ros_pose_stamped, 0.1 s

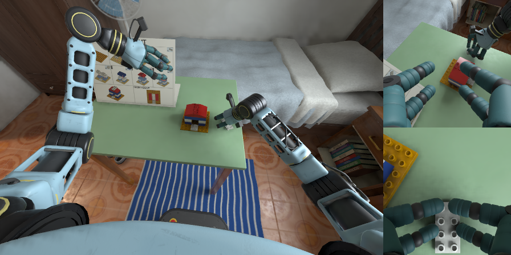R 563 -98 726, 41 22 -88, 48 -88 0, 4, tips 19 -11 106, 19 9 104, -19 18 109, -19 -18 108. L 554 155 985, 35 -68 -64, -89 -46 0, 31, tips 19 24 131, 19 -23 131, -19 -24 131, -19 24 131. Base. Camera 125 9 1261, 58 7 -81, 12 -99 0
right_pose: {position: {x: 0.5632, y: -0.0981, z: 0.7264}, orientation: {x: -0.940, y: -0.242, z: -0.235, w: 0.058}}
right_gripper: {position: 0.0036}
right_thumb: {thumb_x: 0.0186, thumb_y: -0.0108, thumb_z: 0.1055}
right_index: {index_x: 0.0186, index_y: 0.0089, index_z: 0.1044}
right_middle: {middle_x: -0.0186, middle_y: 0.0184, middle_z: 0.1085}
right_ring: {ring_x: -0.0186, ring_y: -0.0178, ring_z: 0.1083}
left_pose: {position: {x: 0.5543, y: 0.1545, z: 0.9850}, orientation: {x: 0.774, y: -0.472, z: 0.360, w: 0.220}}
left_gripper: {position: 0.0311}
left_thumb: {thumb_x: 0.0186, thumb_y: 0.0239, thumb_z: 0.1312}
left_index: {index_x: 0.0186, index_y: -0.0234, index_z: 0.1308}
left_middle: {middle_x: -0.0186, middle_y: -0.0241, middle_z: 0.1310}
left_ring: {ring_x: -0.0186, ring_y: 0.0243, ring_z: 0.1313}
base: {forward: 0.0000, left: 0.0000, turn_left: 0.000}

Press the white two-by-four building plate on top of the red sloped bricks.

right_pose: {position: {x: 0.5630, y: -0.0970, z: 0.7327}, orientation: {x: -0.941, y: -0.237, z: -0.235, w: 0.061}}
right_gripper: {position: 0.0013}
right_thumb: {thumb_x: 0.0186, thumb_y: -0.0106, thumb_z: 0.1054}
right_index: {index_x: 0.0186, index_y: 0.0069, index_z: 0.1034}
right_middle: {middle_x: -0.0186, middle_y: 0.0064, middle_z: 0.1015}
right_ring: {ring_x: -0.0186, ring_y: -0.0069, ring_z: 0.1023}
left_pose: {position: {x: 0.5546, y: 0.1544, z: 0.9849}, orientation: {x: 0.774, y: -0.472, z: 0.360, w: 0.220}}
left_gripper: {position: 0.0316}
left_thumb: {thumb_x: 0.0186, thumb_y: 0.0242, thumb_z: 0.1306}
left_index: {index_x: 0.0186, index_y: -0.0238, index_z: 0.1309}
left_middle: {middle_x: -0.0186, middle_y: -0.0240, middle_z: 0.1311}
left_ring: {ring_x: -0.0186, ring_y: 0.0242, ring_z: 0.1313}
base: {forward: 0.0000, left: 0.0000, turn_left: 0.001}
